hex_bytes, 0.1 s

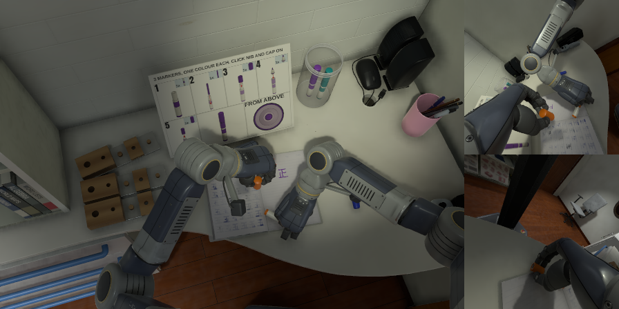R 171 1110 269, 0 100 0, -52 0 -85, 13, tips 15 32 124, 24 60 125, 6 61 125, -10 41 58, -21 41 53. L 67 936 332, 5 100 -1, -89 4 -45, 11, tips 15 -33 125, 24 -59 126, 6 -58 125, -10 -43 56, -22 -41 51. Base. Camera 1132, 1 92 39, 100 -1 0

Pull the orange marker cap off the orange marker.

80E8257F98018018B3FEC80080080080080080080080080080180F7F27FC80B7E9800800800800800800FFF800800800800800800800800800800800800800800800800800800
